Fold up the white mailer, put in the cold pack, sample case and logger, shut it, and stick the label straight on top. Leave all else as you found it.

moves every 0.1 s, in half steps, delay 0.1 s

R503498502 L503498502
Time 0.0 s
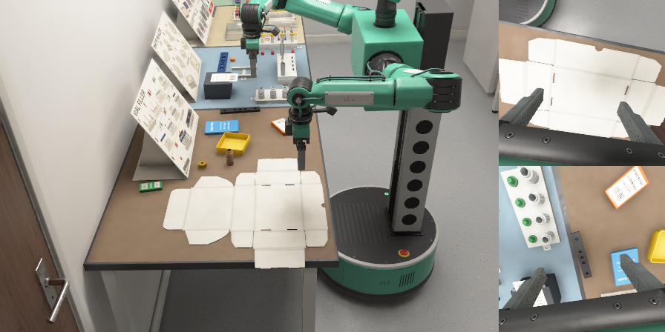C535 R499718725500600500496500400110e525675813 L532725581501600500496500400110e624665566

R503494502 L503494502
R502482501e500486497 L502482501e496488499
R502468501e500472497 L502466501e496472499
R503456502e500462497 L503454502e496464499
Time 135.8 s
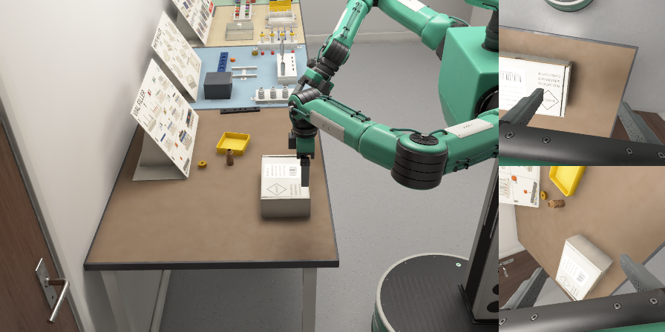C535 R538719642446576465564565542110e610650739 L533718551500600500493500400110e585655474

hold
hold
hold
hold
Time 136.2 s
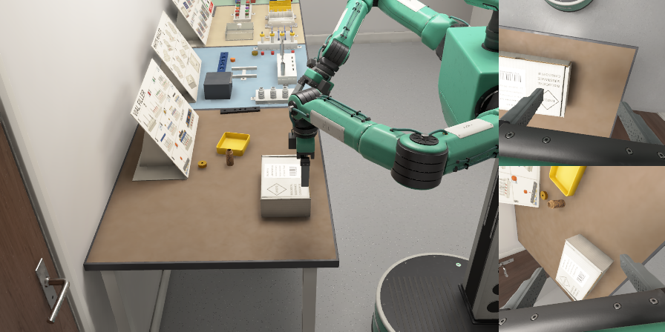C535 R538719642446576465564565542110e610650739 L533718551500600500493500400110e585655474

hold
hold
hold
hold
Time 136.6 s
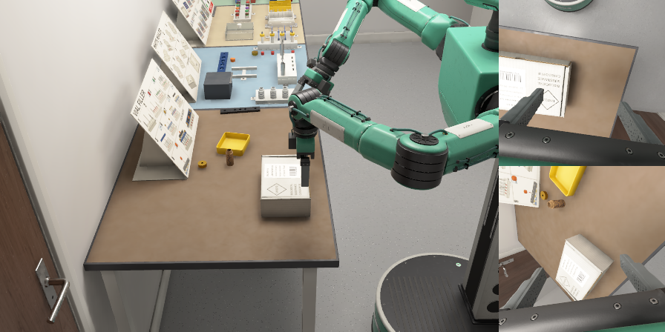C535 R538719642446576465564565542110e610650739 L533718551500600500493500400110e585655474

done
